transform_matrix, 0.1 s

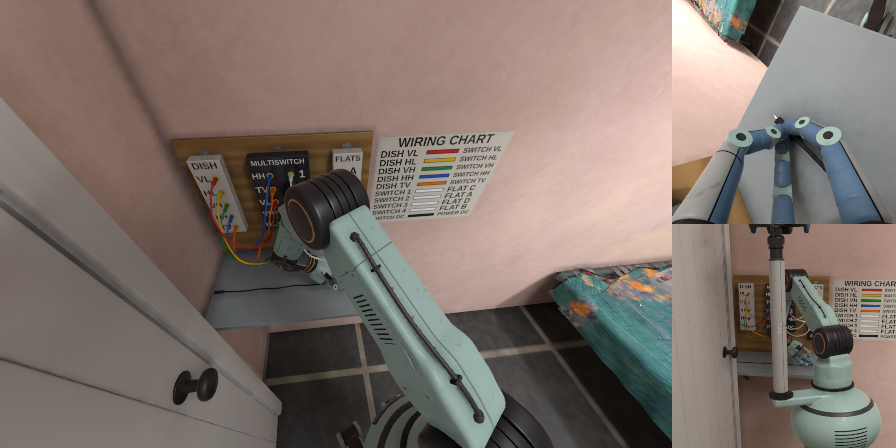R 438 -37 859, -18 -68 -71, 20 68 -70, 0, tips 0 -3 143, 9 2 146, -9 2 146. Base. Head -25 43. Camera 47 175 1544, 66 -31 -69, -42 -91 0
matrix: -0.963 0.198 -0.185 0.438 0.270 0.683 -0.678 -0.037 -0.008 -0.703 -0.711 0.859; gripper: 0.000; thumb: 0.000 -0.003 0.143; index: 0.009 0.002 0.146; middle: -0.009 0.002 0.146
base: 0.000 0.000 0.000
head: -0.434 0.759

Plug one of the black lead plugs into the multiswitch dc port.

matrix: -0.964 0.195 -0.182 0.436 0.266 0.684 -0.679 -0.036 -0.008 -0.703 -0.711 0.864; gripper: 0.039; thumb: 0.000 0.021 0.125; index: -0.027 -0.016 0.112; middle: 0.027 -0.015 0.113
